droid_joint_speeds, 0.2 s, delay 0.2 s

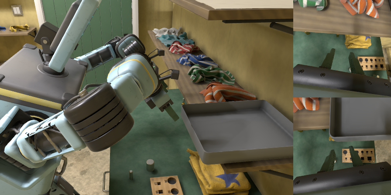R joints 152 34 -107 119 -90 69 74, 483 -100 1168, 55 11 -83, 20 -98 0, 40. L joints 124 42 -80 123 -109 88 71, 499 135 1152, 62 -11 -78, -17 -99 0, 40. Torso joints 449. Base. Camera 320 -782 1600, 10 88 -47, 99 -11 0

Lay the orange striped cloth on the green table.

[-0.19, -0.08, 0.20, -0.43, 0.08, -0.15, -0.77, 0.64, 0.03, -0.09, 0.11, -0.50, 0.19, -0.14, -0.70, 0.64, 0.002, 0.000, 0.000, 0.00]
